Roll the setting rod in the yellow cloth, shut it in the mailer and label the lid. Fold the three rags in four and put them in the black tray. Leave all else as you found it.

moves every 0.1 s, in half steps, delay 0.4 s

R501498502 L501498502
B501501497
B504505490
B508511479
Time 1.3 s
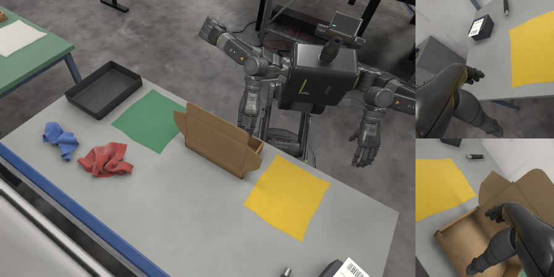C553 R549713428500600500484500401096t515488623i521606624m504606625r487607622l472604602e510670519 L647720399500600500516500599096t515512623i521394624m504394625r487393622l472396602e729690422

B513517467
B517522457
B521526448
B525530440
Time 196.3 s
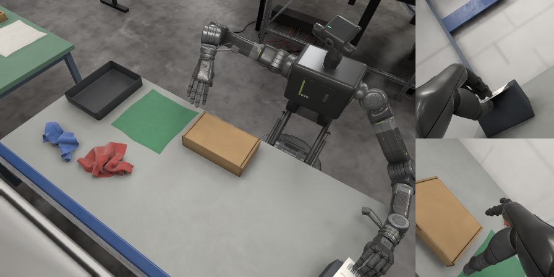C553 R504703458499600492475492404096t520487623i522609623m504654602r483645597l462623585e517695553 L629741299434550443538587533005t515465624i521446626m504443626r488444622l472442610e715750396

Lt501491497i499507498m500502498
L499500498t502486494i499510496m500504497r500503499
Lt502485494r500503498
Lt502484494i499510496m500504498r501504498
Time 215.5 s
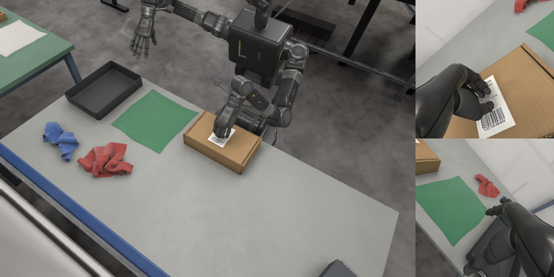C553 R437703529499600492475492403096t520487623i522609623m504654602r483645597l462623585e449695624 L520737435495600501553502584014t515467624i521439625m504439626r488439622l472437609e591744463

hold
Lt499500500m500501500
Lt499503500i500498500m500498500r500497500l500497500
Lt499510500i500492500m500491500r500492500l500492500
Lt499517499i500487500m500486499r500491500l499487500
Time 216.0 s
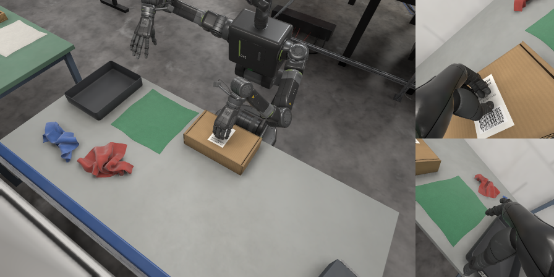C553 R437703530499600492475492403096t520487623i522609623m504654602r483645597l462623585e449695624 L520738435495600501554502584013t515467624i521439625m504439625r488439622l472437609e591745463

Lt499526499i500483500m500479499r500487500l500485500
Lt500530498i500482500m500476499r500483500l500482500
Lt501532497i500482500m500472498r500485501l501483499
Lt501525497i500482500m500474497r500481500l500486497
Lt500505501i500483499m500491501r500486500l500492497
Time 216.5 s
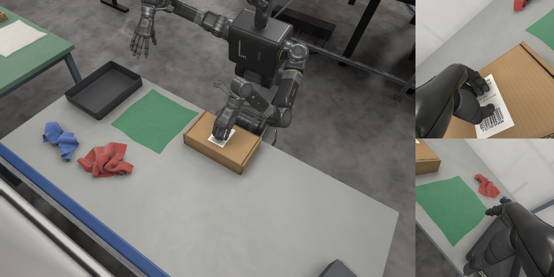C553 R437703529499600492475492403096t520487623i522609623m504654602r483645597l462623585e449695624 L519739434495600501553502584031t515476624i521430625m504430625r487431622l472427609e591745463

Lt500493502i500487498m500503502l500495498
Lt500491503
Lt500495501i500499500m500507501
Li500505501m500506501
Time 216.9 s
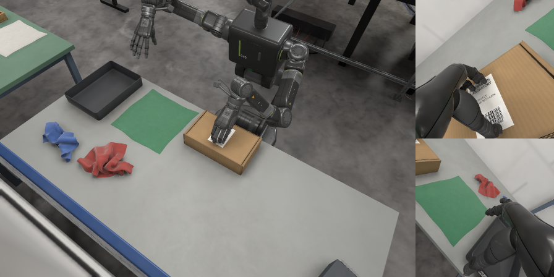C553 R437703530499600492475492403096t520487623i522609623m504654602r483645597l462623585e449695624 L520739435495600501554502584093t516511621i521408626m504398622r487410622l473408608e591745463

Lm500507501
Lt500498501i500504501m500508502
Lt500499500m500509501
Lm500509501
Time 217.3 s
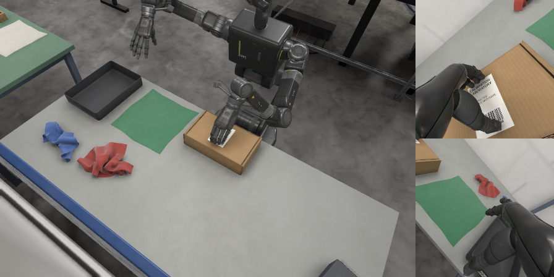C553 R437703529499600492475492403096t520487623i522609623m504654602r483645597l462623585e449695624 L519739434495600500553502584089t515503624i521399624m504400624r487404622l472403606e591745463

Lt500499500m500504500r500501500l500501501
Lt500494501i500503500m500502500r500504500l500503501
Lt500493501i500504500
Lt500495501i500503500
Lm500502500
Lt500499500i500499500
Li500498500
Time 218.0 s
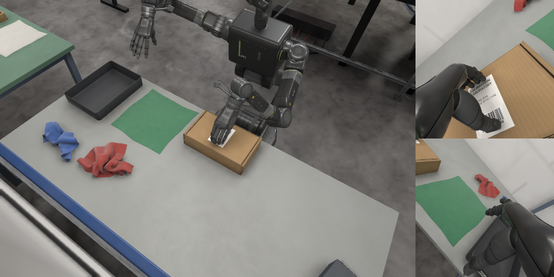C553 R437703529499600492475492403096t520487623i522609623m504654602r483645597l462623585e449695625 L519739434495600500554503584084t515501624i521405626m504400625r487405622l473405607e591745463

hold
Lt499500500
hold
Lt500501500i500499500
hold
Lt500499500
Li500501500
Lt500498500
hold
Lt500499500
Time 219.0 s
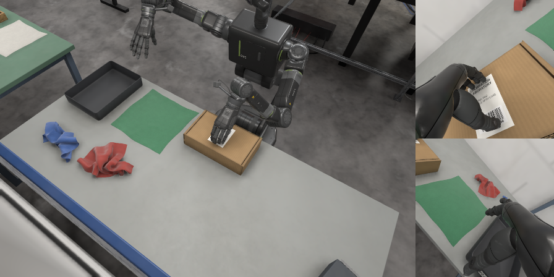C553 R437703530499600492475492403096t520487623i522609623m504654602r483645597l462623585e449695624 L520739434495600501553502584082t515499625i521406626m504399625r487408622l472406607e591745463

hold
Lt500501500i500499500
hold
Lm500501500
Lt500501500
hold
hold
L504502502
Lt500499500
L503504500m500502501
hold
L503506500
hold
Lt500500501
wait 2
Lt500496500i500502500m500502500
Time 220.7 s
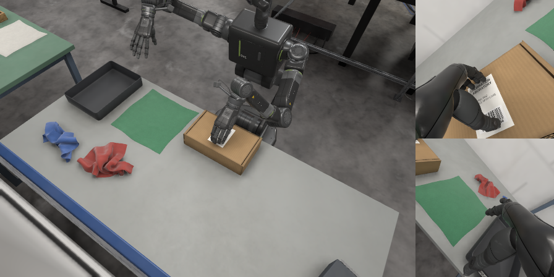C553 R437703530499600492475492403096t520487623i522609623m504654602r483645597l462623585e449695624 L520739435495600500553503584082t515500625i521405626m504399625r487408622l472406607e591745463

L503502500t500489500i500506501m500504501
L503494500t501477499i500511501m500508500
L503482500t501469498i500515501m500511501
L504466502t501482498i500509500m500508500
L505454503500502500500t499519499i500492499l500501501
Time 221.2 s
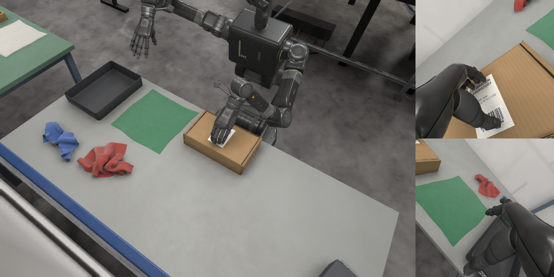C553 R437703530499600492475492403096t520487623i522609623m504654602r483645597l462623585e449695624 L520739434495600500553503584081t515499625i521406626m504400625r487408622l472406607e591746464

L506452508497510500500
L508468506497512500500t499523500i500490499
L505486503l500499500
hold
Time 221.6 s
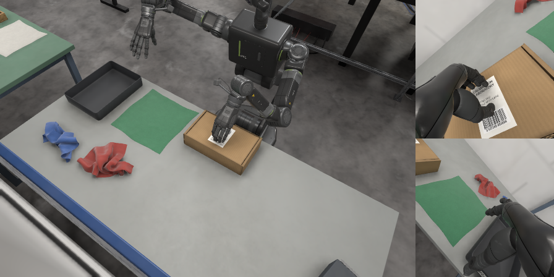C553 R437703529499600492475492403096t520487623i522609623m504654602r483645597l462623585e449695624 L520735434496600501554502584042t516472624i521420627m504409625r487408622l472406607e590743463

hold
L503498500 B501497500
B505489500
B510476500
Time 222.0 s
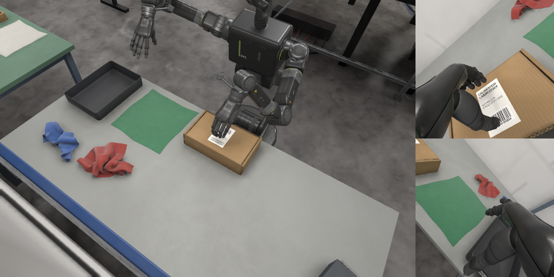C553 R437703530499600492475492403096t520487623i522609623m504654602r483645597l462623585e449695625 L520729435496600500558503581075t515498624i521408626m504408625r487408622l472406608e589740462

B515464499
B520454499
B523446498
B525442499
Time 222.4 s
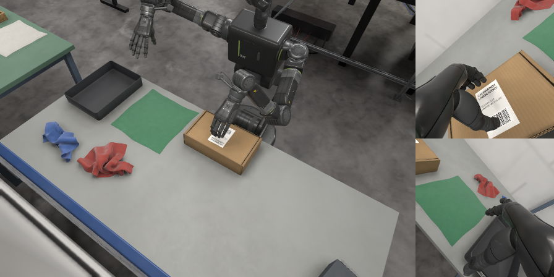C553 R435702530499600492475492403096t520487623i522609623m504654602r483645597l462623585e447695625 L519729436495600500558503581075t515498624i521408625m504408625r487408622l473407608e587740462

B525441499
B525443499
B522448498
B519456499
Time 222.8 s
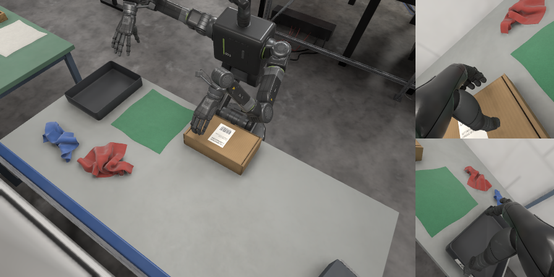C553 R412703534499600492475492404096t520487623i522609623m504654602r483645597l462623585e428695628 L495730440496600500559503581075t515498624i521408625m504408625r487408622l473407608e568739465

B514466499
B509478500
B504491500
hold
